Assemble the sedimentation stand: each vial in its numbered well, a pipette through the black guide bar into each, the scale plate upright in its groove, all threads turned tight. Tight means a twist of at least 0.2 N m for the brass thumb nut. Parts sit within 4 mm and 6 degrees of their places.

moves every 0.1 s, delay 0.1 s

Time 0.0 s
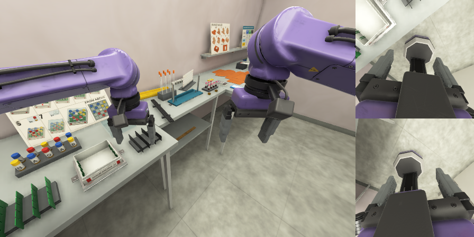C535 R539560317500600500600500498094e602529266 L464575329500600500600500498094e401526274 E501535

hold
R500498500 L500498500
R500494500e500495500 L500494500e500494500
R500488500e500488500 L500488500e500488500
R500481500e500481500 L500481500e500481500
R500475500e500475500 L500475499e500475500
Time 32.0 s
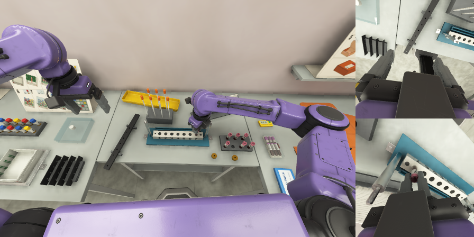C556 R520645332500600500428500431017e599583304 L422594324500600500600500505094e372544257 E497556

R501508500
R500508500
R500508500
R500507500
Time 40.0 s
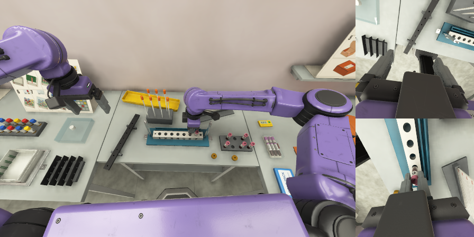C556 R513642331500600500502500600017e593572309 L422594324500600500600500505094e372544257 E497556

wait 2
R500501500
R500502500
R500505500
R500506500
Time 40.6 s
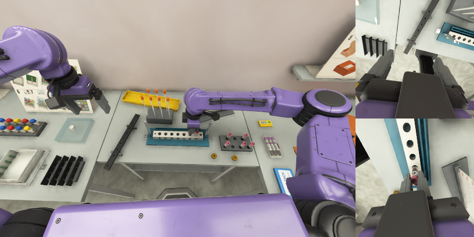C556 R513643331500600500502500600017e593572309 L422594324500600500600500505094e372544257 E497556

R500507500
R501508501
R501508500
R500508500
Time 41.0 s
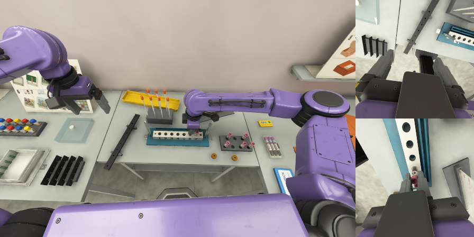C556 R513645332500600500502500600017e592573309 L422594324500600500600500505094e372544257 E497556

R500508500
R500508500
R500508500
R500508500
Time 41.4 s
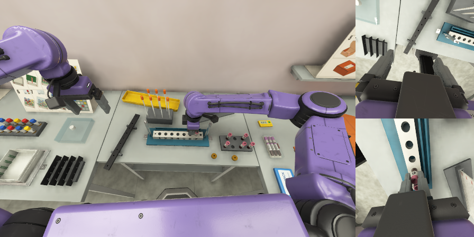C556 R513647332500600500502500600017e592574309 L422594324500600500600500505094e372544257 E497556

R500508500
R500507500
R500505500
hold
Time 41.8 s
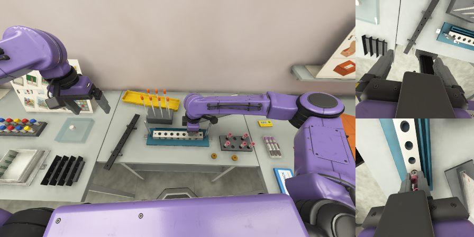C556 R513650332500600500502500600017e592575309 L422594324500600500600500505094e372544257 E497556

hold
hold
R500501499500501500511
hold
hold
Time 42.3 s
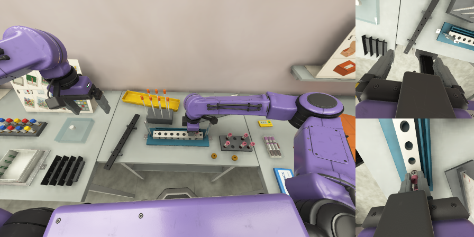C556 R513650332500600500503500600028e592575309 L422594324500600500600500505094e372544257 E497556

R500500500
R500496500
R500490500e500498500
R503480497e505491497
R508470491e512486493
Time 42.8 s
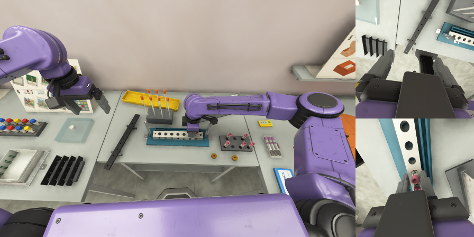C556 R513648331500600500503500600028e592574309 L422594324500600500600500505094e372544257 E497556

R518466480e523483486
R531471466e536484476
R542480455500500500503e544490467
R549488449e550495458
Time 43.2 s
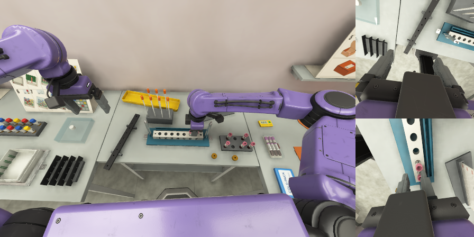C556 R519639325500600500503500600028e602569303 L422594324500600500600500505094e372544257 E497556

R554494452e552500450
R558496463e552504442
R561497475e550507435
R563497487e542510433
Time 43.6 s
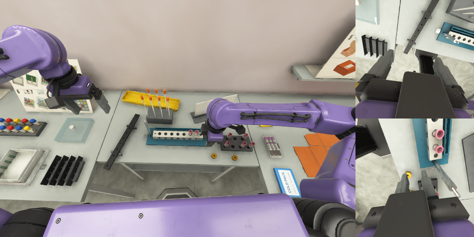C556 R535636312499600501503499600031e618570287 L422594324500600500600500505094e372544257 E497556

R564498496
R565499503
R565499506
R564499506
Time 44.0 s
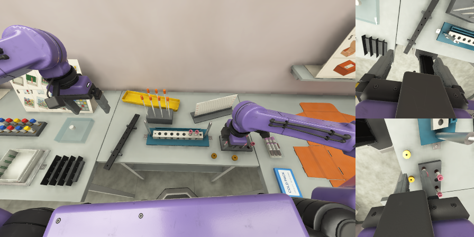C556 R555636311499600500503500600031e628573266 L422594324500600500600500505094e372544257 E497556

R560499505
R555499504
R552503506
R552508509
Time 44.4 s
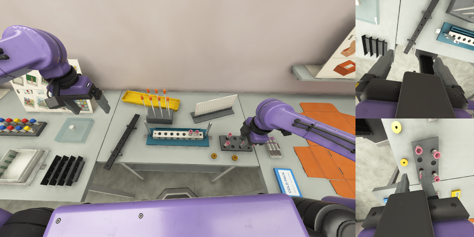C556 R573635313499600500503500600031e631575250 L422594324500600500600500505094e372544257 E497556

R546516511
R534523510
R521524506
R510519504
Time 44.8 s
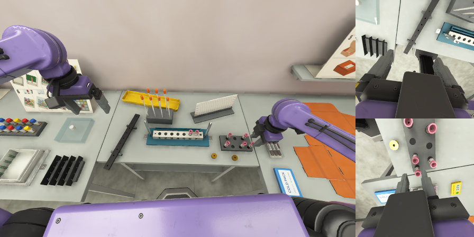C556 R586640316499600500503500600031e631577245 L422594324500600500600500505094e371544257 E497556

R504512501
hold
hold
R500501500
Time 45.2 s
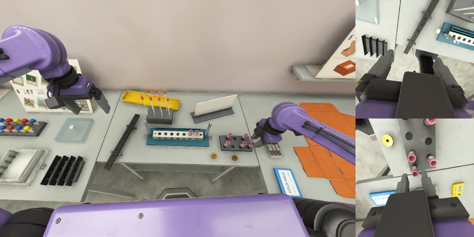C556 R588644316500600500503500600031e631577245 L422594324500600500600500505094e372544257 E497556

hold
hold
R500506500
R500511500
R500517500
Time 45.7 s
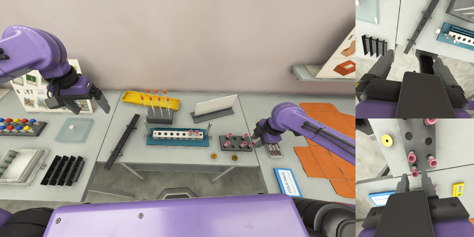C556 R587645316500600500503500600031e631577246 L422594324500600500600500505094e372544257 E497556

R500519501
R500516500
R500511500
hold
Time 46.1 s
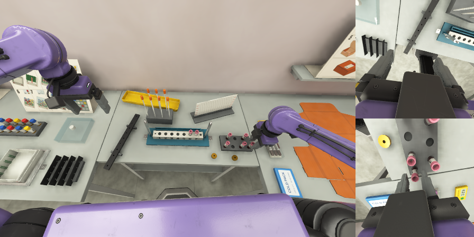C556 R587650316500600500503500600031e631577247 L422594324500600500600500505094e372544257 E497556

hold
hold
R500500500500500500482
hold
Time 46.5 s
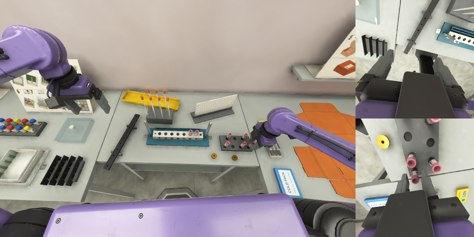C556 R588651316500600500503500600031e631577247 L422594324500600500600500505094e372544257 E497556

hold
hold
R500499500
R500493500500500500495
R499484500
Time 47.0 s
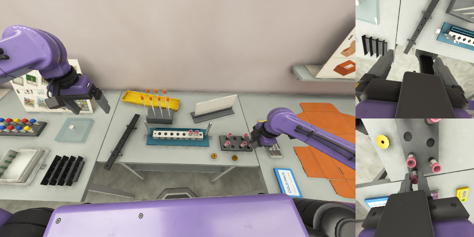C556 R588651316500600500503500600017e631577247 L422594324500600500600500505094e372544257 E497556

R497468500
R492453499
R482443498
R469440495
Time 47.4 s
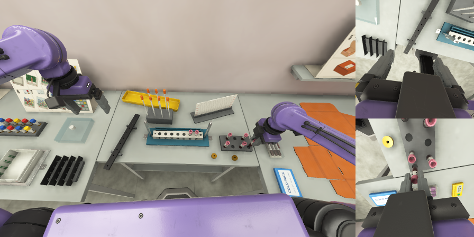C556 R585639316500600500503500600017e631577246 L422594324500600500600500505094e372544257 E497556

R454446494
R441456492
R431470491
R426481491
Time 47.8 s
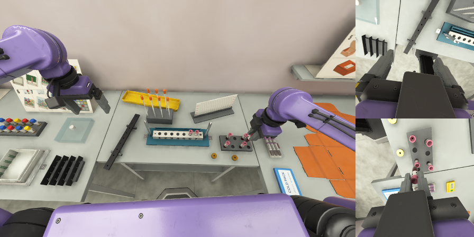C556 R570624314500600500503500600017e630573256 L422594324500600500600500505094e372544257 E497556

R423490493e480481569
R422495497e470481575
R422498506e459483579
R422499516
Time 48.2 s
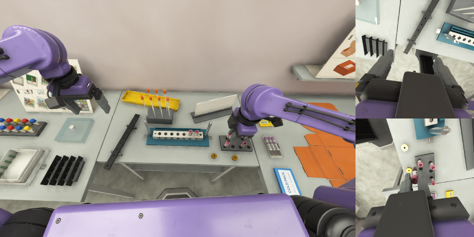C556 R547621313501600500503500600017e623567278 L422594324500600500600500505094e372544257 E497556

R424501525
R426504531
R429510535e437496557
R432517536e438505549
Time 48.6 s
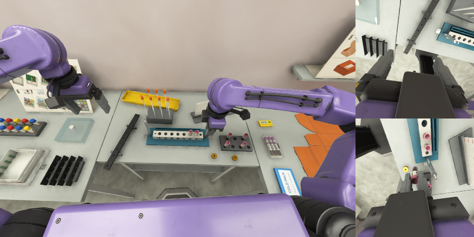C556 R525622321501600499503501600017e605562299 L422594324500600500600500505094e372544257 E497556

R440529532e443516540
R449539527e450521531
R464544519e464526521
R478543512
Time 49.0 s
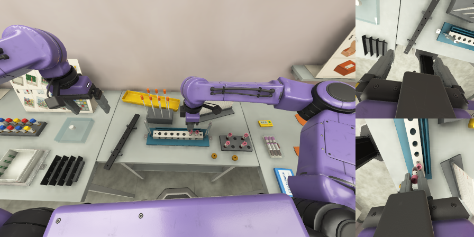C556 R508632330501600499503501600017e589567310 L422594324500600500600500505094e372544257 E497556

R490535506
R496526503
R499516501
hold
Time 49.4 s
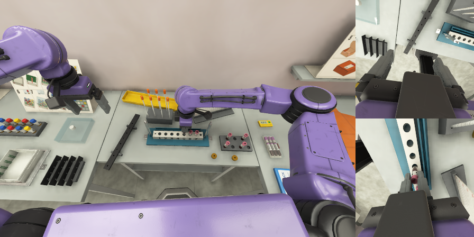C556 R505641332500600500503500600017e585573312 L422594324500600500600500505094e372544257 E497556

R500503500
hold
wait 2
R501501500
R501502499
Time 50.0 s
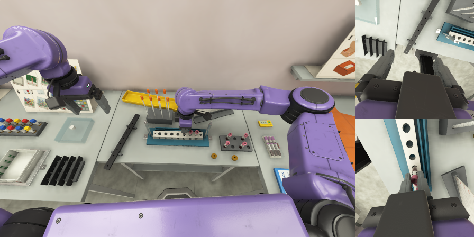C556 R505642332500600500503500600017e586573312 L422594324500600500600500505094e372544257 E497556

R501503499
R500505499
R500506500
R500507500
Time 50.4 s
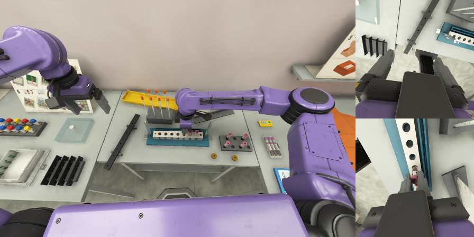C556 R505643332500600500503500600017e586574312 L422594324500600500600500505094e372544257 E497556

R500507500
R500507500
R500507500
R500507500
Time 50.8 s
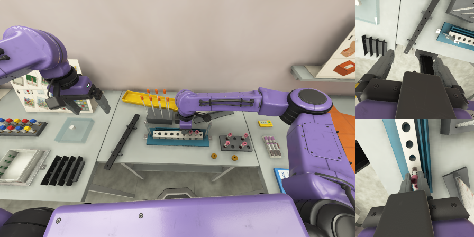C556 R505645332500600500503500600017e585575312 L422594324500600500600500505094e372544257 E497556

R500507500
R500507500e500507500
R500507500
R500506500
